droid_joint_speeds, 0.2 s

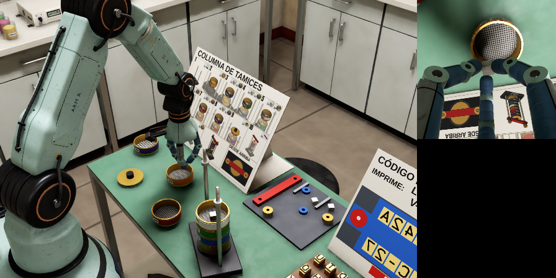R joints -17 29 116 -4 31 -27, 425 126 80, 1 -1 -100, 68 73 0, 14, tips 0 -15 147, 13 8 146, -13 7 146. Torso joints 321. Base. Camera -131 -763 922, 47 65 -59, 79 -61 -4

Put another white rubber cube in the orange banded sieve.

[-0.17, -0.02, 0.06, -0.04, -0.07, 0.36, 1.00, 0.000, 0.000, 0.000, 0.000, 0.000, 0.000, 0.000, 0.000, 0.000, 0.000, 0.000, 0.000, 0.00]
